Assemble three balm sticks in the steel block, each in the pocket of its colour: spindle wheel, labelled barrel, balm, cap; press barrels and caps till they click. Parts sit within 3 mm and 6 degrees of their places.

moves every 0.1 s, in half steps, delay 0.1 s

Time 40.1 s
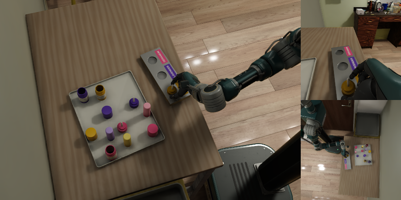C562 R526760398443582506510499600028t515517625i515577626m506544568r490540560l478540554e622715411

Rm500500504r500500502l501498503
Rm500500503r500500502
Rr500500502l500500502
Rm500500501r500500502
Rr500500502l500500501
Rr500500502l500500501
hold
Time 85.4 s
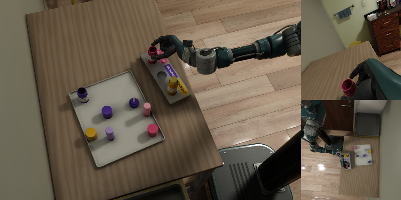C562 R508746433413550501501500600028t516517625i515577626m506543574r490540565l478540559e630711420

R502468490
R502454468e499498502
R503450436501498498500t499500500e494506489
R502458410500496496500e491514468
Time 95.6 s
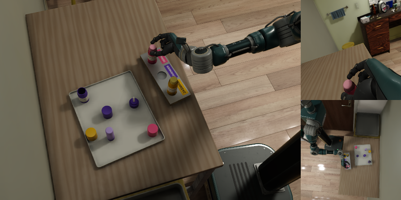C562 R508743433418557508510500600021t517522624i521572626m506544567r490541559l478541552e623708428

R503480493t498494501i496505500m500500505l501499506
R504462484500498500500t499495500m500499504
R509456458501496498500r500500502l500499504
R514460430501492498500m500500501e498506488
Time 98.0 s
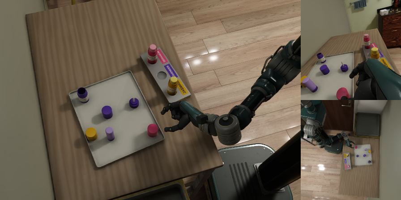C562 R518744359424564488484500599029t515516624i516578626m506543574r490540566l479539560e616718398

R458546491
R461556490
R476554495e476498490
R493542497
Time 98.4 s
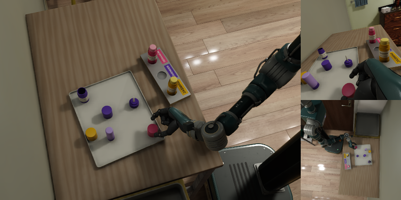C562 R509755357424564488484500599029t515516624i516578626m506543574r490540566l479539560e611718394

R503522499
R503506497
R503500499
hold
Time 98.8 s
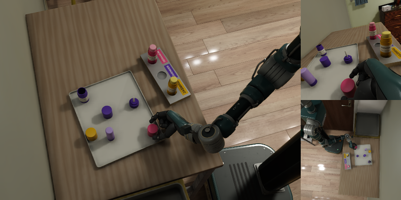C562 R509759357424564488484500599029t515516624i516578626m506543574r490540566l479539560e609718393

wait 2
Rt500505500i500495499
hold
Ri500495500
Rt499504500i499497500
Ri499496500
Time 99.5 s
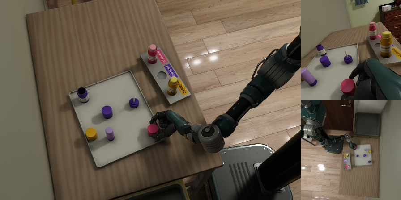C562 R509759357424564488484500599022t515521624i516573625m506543574r490540566l479539560e609718394

Rt500503500i500496500
Rt500501500i500499500
Rt501505499i501495499m500500498r500500498l500500498
R503488499t501507499i501494499m500500497r500500497l501500497
R502468501t501507499i501493499m500500497r500500497
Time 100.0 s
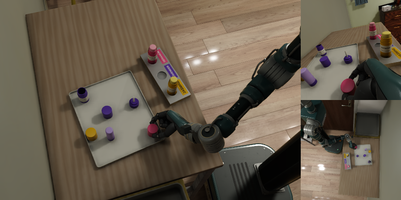C562 R509759357424564488484500599019t515523624i515571625m507543573r490540565l478539559e609718394

R502444512m500500497r500500497l501501497
R501424529500502500500m500500497r500500497e503498529
R502420553500504500500t500507499m500500497r500500497l500500498
R500432574500504500500m500500497r500500497l500500498
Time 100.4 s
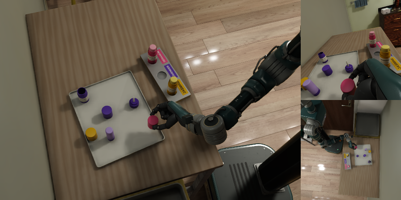C562 R509746362424564488485500599019t515523624i515570625m507543569r490540561l479540555e610718397

R500448589500506500500
R499462597500508500500m500500497r500501498l500501498e510486565
R497474601502508501500e510482569
R498480603502506501500e514480566
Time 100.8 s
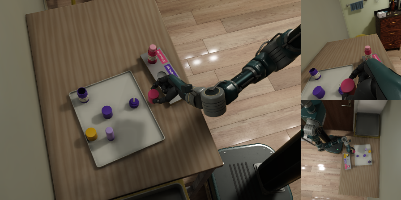C562 R508735382424565492489500599019t515523624i515571625m507543566r490541558l479540553e612716409

R499482601500506500500m500501499r499501499l500501500e516478565
R501482602500508500500e517474563
R500482604502508501500e516472561
R498484603502508501500e517470559
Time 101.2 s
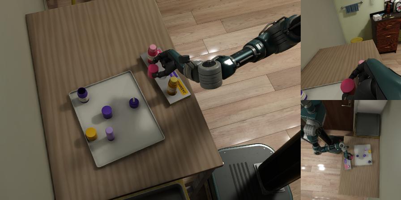C562 R508731406424565495494500600019t515523624i515571625m507544564r490542557l478541552e616711424

R499484601500508500500e516468554
R501484598500508500500e515466552
R501492581500506500500e513472542
R501504555500504500500
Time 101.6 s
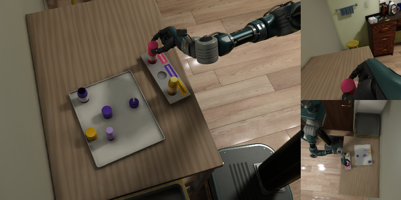C562 R508728428424564500499500600019t515523624i515571625m507544564r490542557l478541552e619704436

R501508529
R502504510502502501500
hold
hold
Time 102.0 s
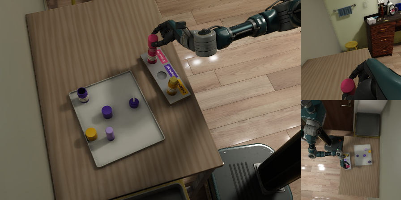C562 R508730434423564501501500600019t515523624i515571625m507544564r490542557l478541552e621702439

hold
R501506498
R502512496
R503516497
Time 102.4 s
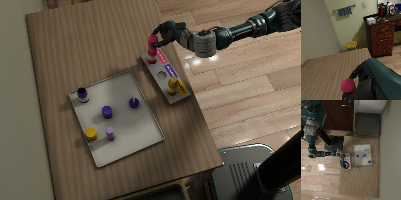C562 R507731434424564501501500600019t515523624i515571625m507544564r490542557l478541552e621702438

R503516497
R503516497
R501514498t501507499r500501500
R501512498
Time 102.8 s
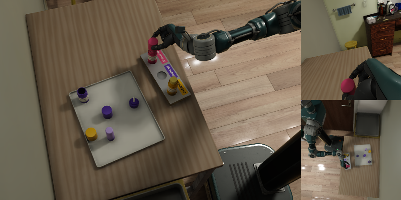C562 R508735434424564501501500600019t515523624i515571625m507544564r490542557l478541552e622703437

R502508496
R503508497e500496504
R503512499
R502514501
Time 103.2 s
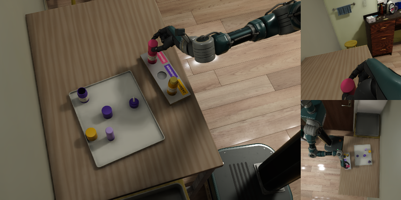C562 R508737434423564501501500600019t515523624i515571625m507544564r490543557l478541552e622703437

R503514499
hold
R502502496
hold
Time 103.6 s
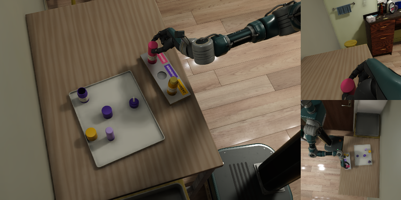C562 R508740434423564501501499600019t515523624i515571625m507544564r490543557l478541552e622703436

hold
R503498499t501505499i500495499
Rt500502500i500498500
Rt500499500i500501500
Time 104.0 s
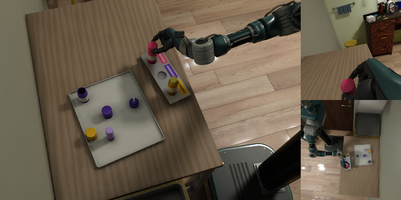C562 R508740434424564501501500600019t515523624i515571625m507544564r490543557l478541552e622704436

Rt500499500
Rt500498500i500502500
Rt500498500i500502500
Rt500496500i500504500
Ri500503500m500499504r500500502l500498502
Rm500500506r500501504l500498503
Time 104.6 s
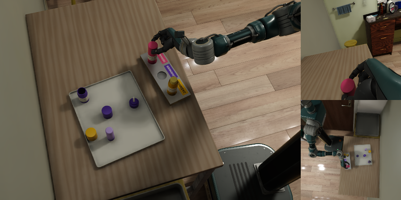C562 R508740434424564501501500600025t515520625i515574626m507544564r490543557l478541552e622704436

Rm500500506r500498506l500499502
Rm500500506r500499503l501500502
R501488498r500500502
R501478498r500500502l500500502
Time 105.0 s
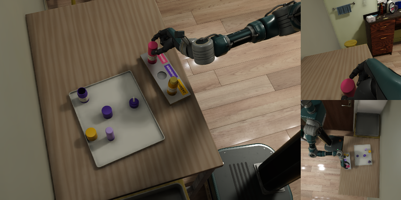C562 R508740434424564501501500600027t515518624i515576626m507544571r490541563l478540555e622704436

R503476499l500500502
R503480499
R503488499r500499501l500500502
hold
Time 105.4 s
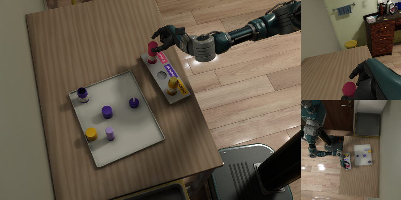C562 R508735434424564501501500600027t515518624i515576626m507544574r490541565l478540558e622703437

Rr500499501l501500501
hold
Rt500503500i500497500
Rt500509500i500491500
Rt500512500i500488500
